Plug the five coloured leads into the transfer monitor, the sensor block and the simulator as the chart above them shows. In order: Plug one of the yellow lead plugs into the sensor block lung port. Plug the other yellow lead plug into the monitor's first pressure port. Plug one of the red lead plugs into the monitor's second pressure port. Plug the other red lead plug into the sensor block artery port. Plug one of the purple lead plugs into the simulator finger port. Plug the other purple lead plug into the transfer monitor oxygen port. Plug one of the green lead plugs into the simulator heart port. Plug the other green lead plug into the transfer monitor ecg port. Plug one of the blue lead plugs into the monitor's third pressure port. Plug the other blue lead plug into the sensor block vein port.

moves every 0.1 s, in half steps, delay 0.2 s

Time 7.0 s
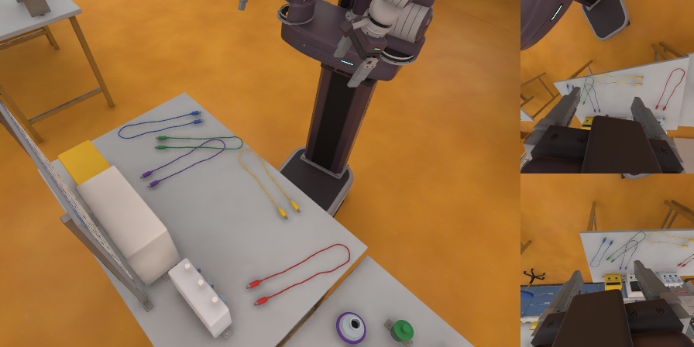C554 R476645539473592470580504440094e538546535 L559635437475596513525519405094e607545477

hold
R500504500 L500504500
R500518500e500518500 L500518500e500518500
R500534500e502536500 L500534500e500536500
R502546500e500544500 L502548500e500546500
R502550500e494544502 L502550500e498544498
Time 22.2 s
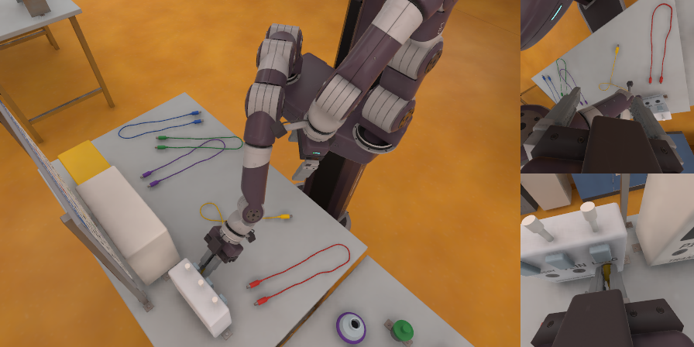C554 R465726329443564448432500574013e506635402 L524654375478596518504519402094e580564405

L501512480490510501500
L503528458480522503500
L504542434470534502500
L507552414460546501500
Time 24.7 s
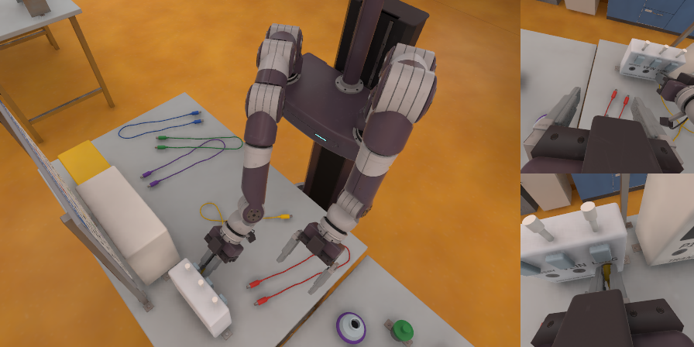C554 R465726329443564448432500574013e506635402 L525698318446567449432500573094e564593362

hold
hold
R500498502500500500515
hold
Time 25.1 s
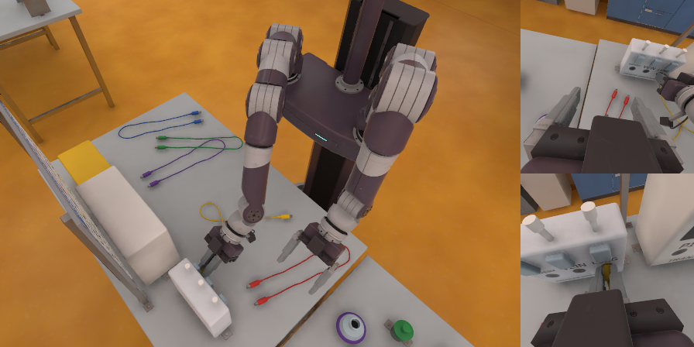C554 R465726329443564448433500574013e506635402 L525698318446567449432500573094e564593362

hold
hold
R505492508
R519476521
R532464532500492498500
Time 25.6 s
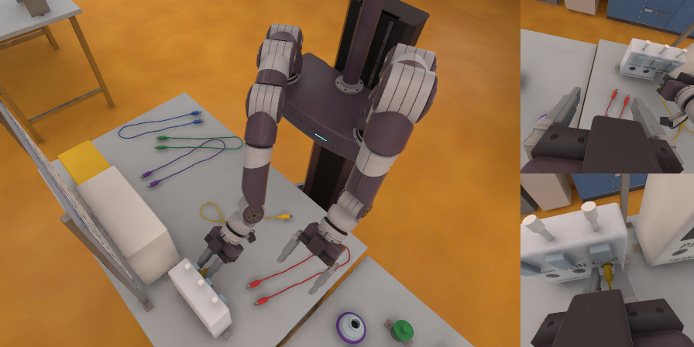C554 R465726329443564448433500574028e506635402 L525698318446567449432500573094e564593362

R540464537500478498500
R544470537500462500500
R544478537500448500500
R546484537500438498500
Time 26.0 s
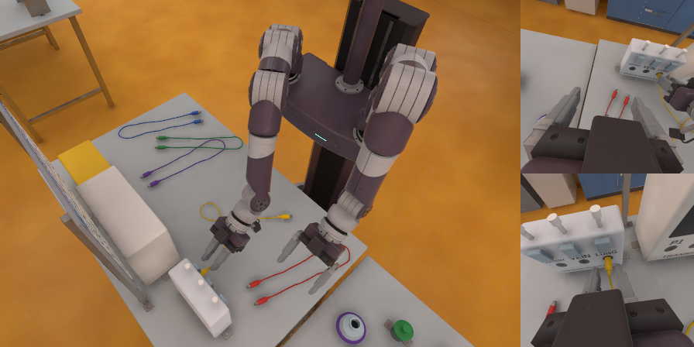C554 R472720335450564442425500566028e508623406 L525698318446567449432500573094e564593362

R548490537500432498500
R552494539500430498500
R552498541502432498500
R551498545502432498500
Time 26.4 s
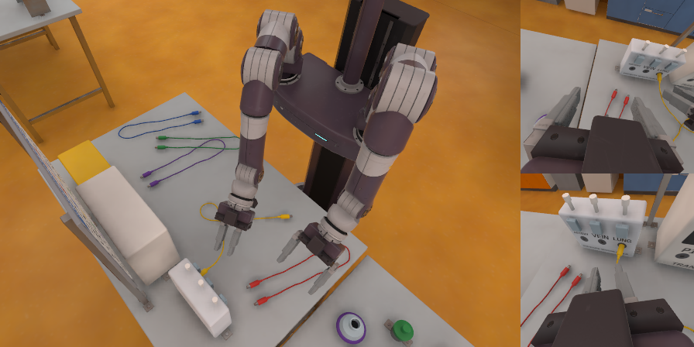C554 R482717343480564426403499526028e500616413 L525698318446567449432500573094e564593362

R551498547500430498500
R549500549500430498500
R549502551500430498500
R551502553500430498500
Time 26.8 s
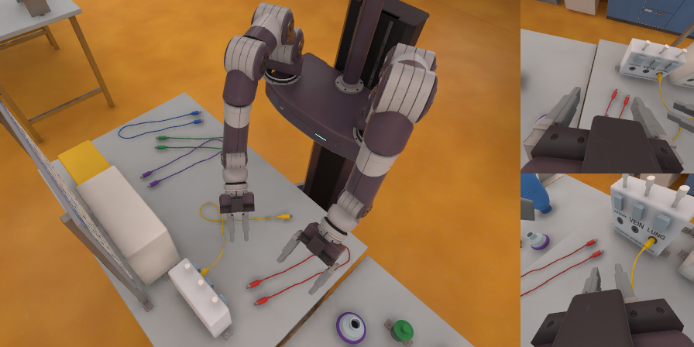C554 R493717352517565426403499477028e491614417 L525698318446567449432500573094e564593362

R549504553502432498500
R547506555502430498500
R545508557500430498500
R541512557500430500500
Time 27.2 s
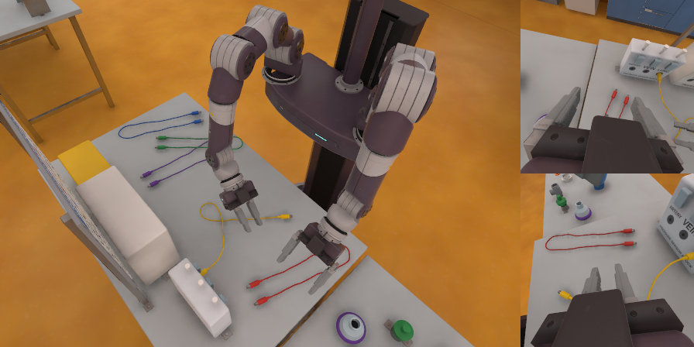C554 R503718363550566444425500433028e485616418 L525698318446567449432500573094e564593362

R539516557500430500500
R537518554500434500500
R533520550500438500500
R529522544502444500500
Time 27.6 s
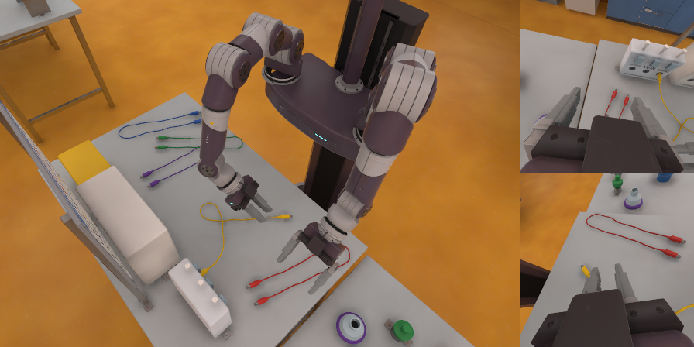C554 R511721374571566475467500406028e485621414 L525698318446567449432500573094e564593362

R522520535502458500500
R514516525500474500500
R511512517
R507508512
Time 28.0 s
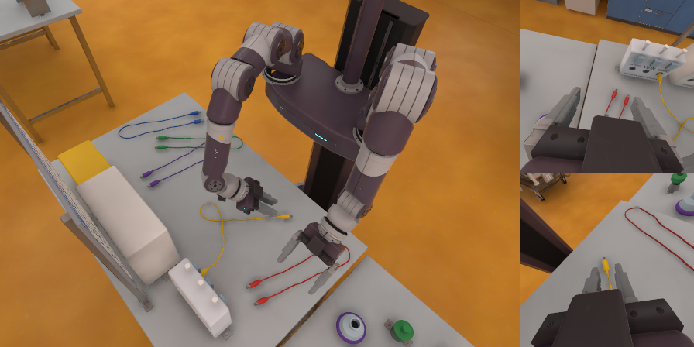C554 R517725382575566502502500400028e487627411 L525698318446567449432500573094e564593362

R505504508
R502502504
hold
R500498502
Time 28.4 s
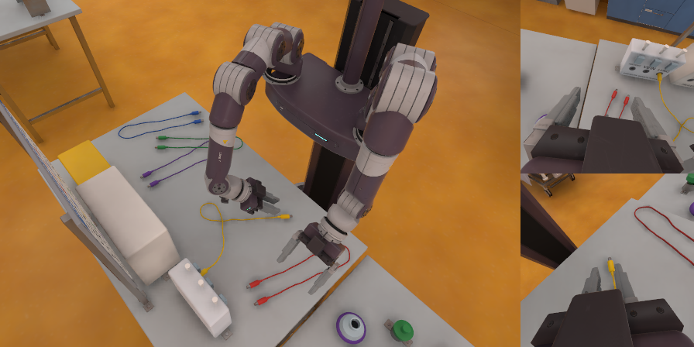C554 R518727384575566504505500400028e488628410 L525698318446567449432500573094e564593362

hold
hold
R510514501500498500500
R520530497
R528540496500498500500
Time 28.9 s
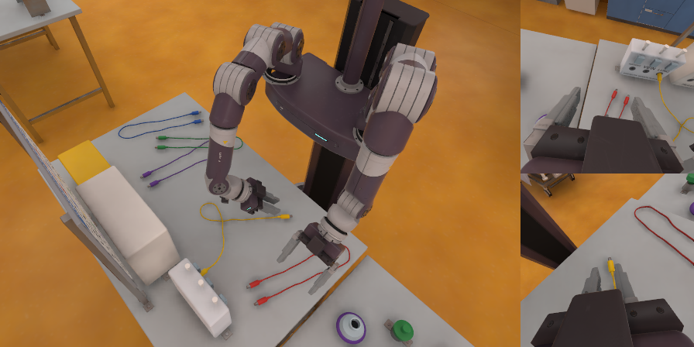C554 R519728383575566504505500400028e488629410 L525698318446567449432500573094e564593362

R528544498
R522536501498498502500
R514524503
R508514502
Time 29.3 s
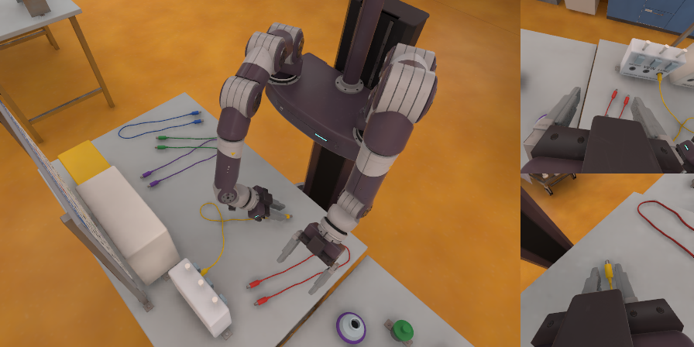C554 R524737382575566506507500400028e492637407 L525698318446567449432500573094e564593362

R504508502500500500500
R502504502
R502502502
hold
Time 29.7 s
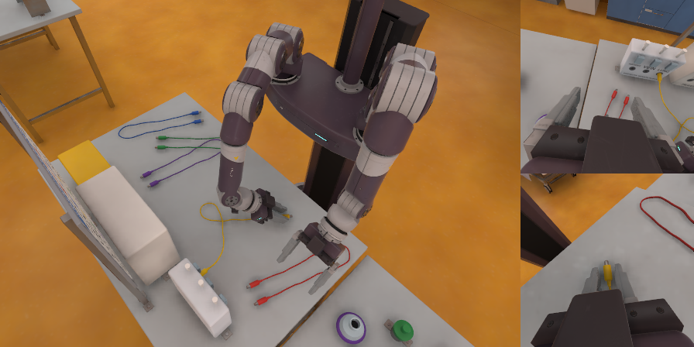C554 R526740382575566506508500400028e492639407 L525698318446567449432500573094e564593362

hold
hold
R500498502500500500472
hold
R500500504
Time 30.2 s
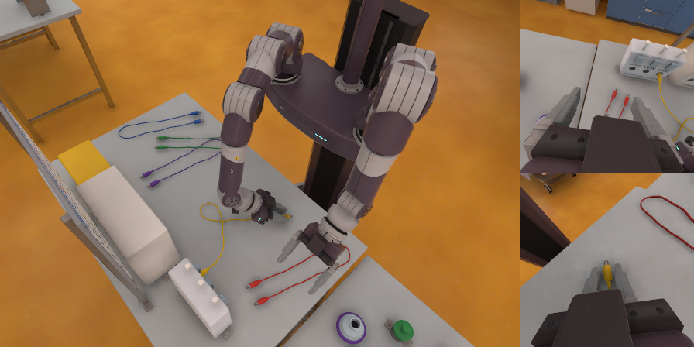C554 R526740382575566506508500400020e492639407 L525698318446567449432500573094e564593362

hold
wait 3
R496476502
R488452499500504500500
R480440493500520500500
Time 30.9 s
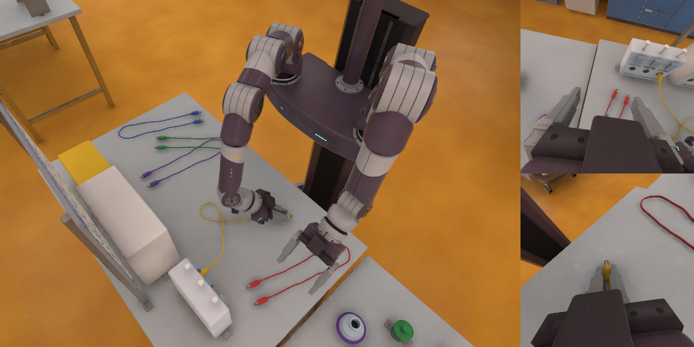C554 R526740383575566506508500400013e492638407 L525698318446567449432500573094e564593362

R477440489500540500500
R465444482500554500500
R455450479500562498500
R443458476498566498500
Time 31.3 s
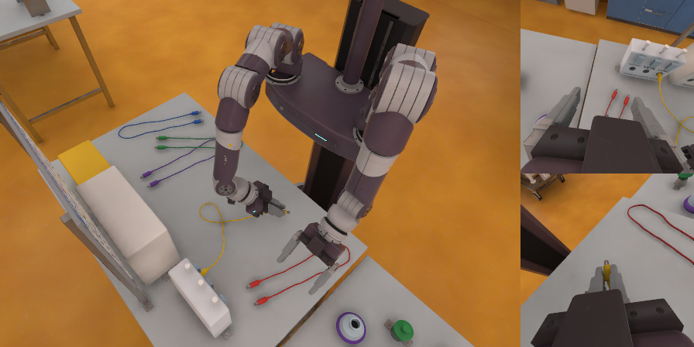C554 R520726380573567486481500402013e488624412 L525698318446567449432500573094e564593362

R435466478498566500500
R431476478500566500500
R427484477500566500500
R425490479500566500500
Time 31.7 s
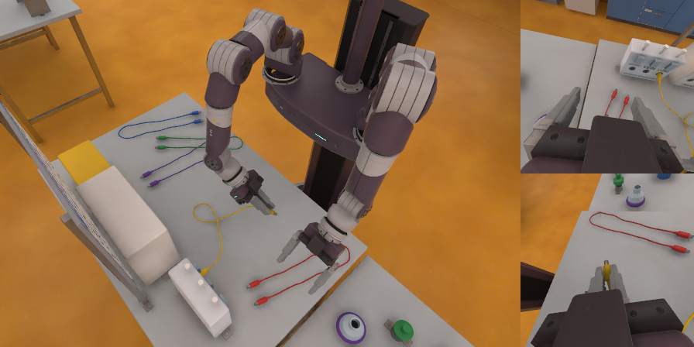C554 R507719374558566452437500423013e483615420 L525698318446567449432500573094e564593362

R423492479500566502500
R421496481500568502500
R421496481500568502500
R421496483500566502500
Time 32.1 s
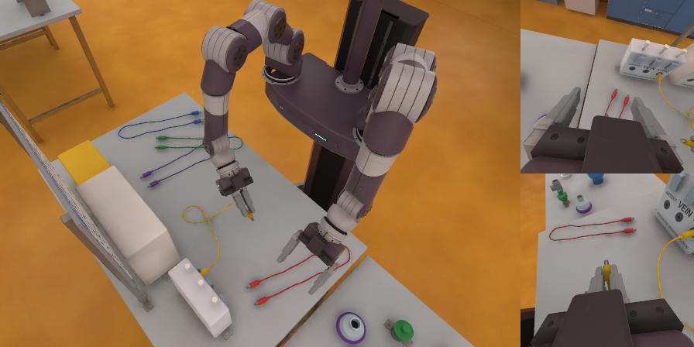C554 R492717370533566433410500456013e482613424 L525698318446567449432500573094e564593362

R421496485500566502500
R423496485500568502500
R423496487500568500500
R423494485500568502500
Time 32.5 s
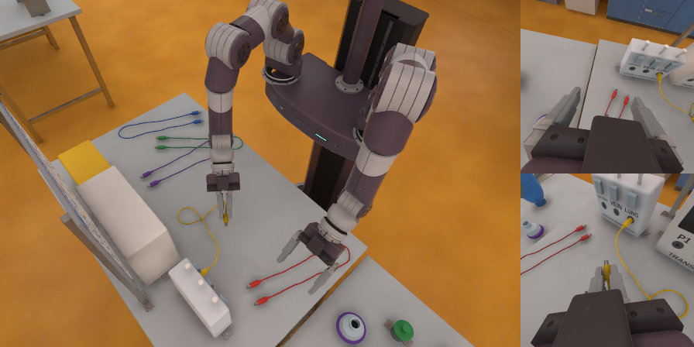C554 R475717367498566425400501504013e486612424 L525698318446567449432500573094e564593362

R423496485500566502500
R429498485500564502500
R439498486500558502500
R453498485502544500500
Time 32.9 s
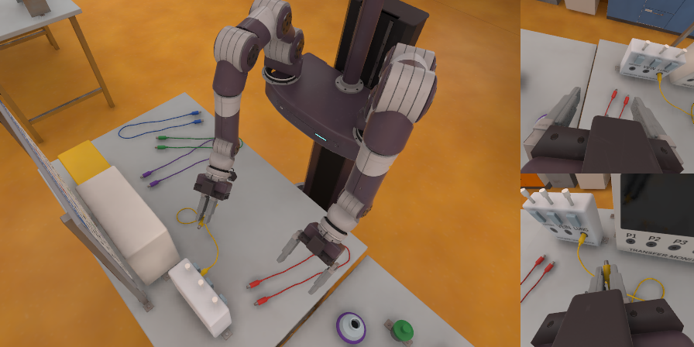C554 R456717363459566437416501555013e490614420 L525698318446567449432500573094e564593362

R467498486500530500500
R479498487500516502500
R487498489
R494498494
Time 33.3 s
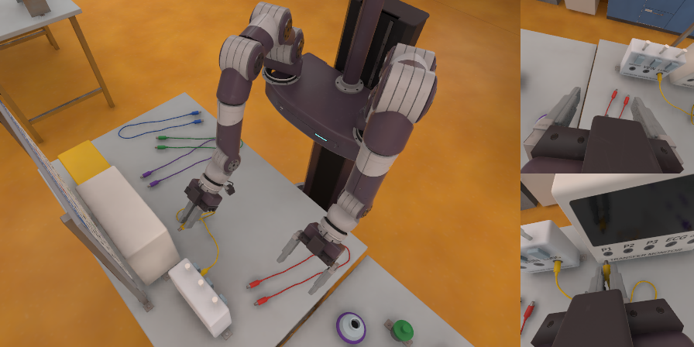C554 R449717361446567449432501573013e492616416 L525698318446567449432500573094e564593362

R498500498
hold
hold
R500496502
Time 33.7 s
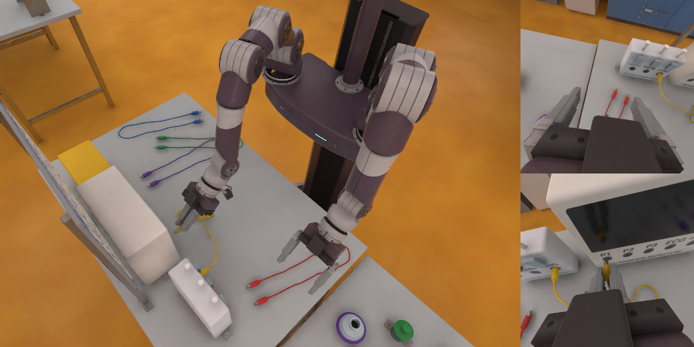C554 R447717359445566449432500574013e492617416 L525698318446567449432500573094e564593362

hold
R500500502
R498514502
R496528500498500502500
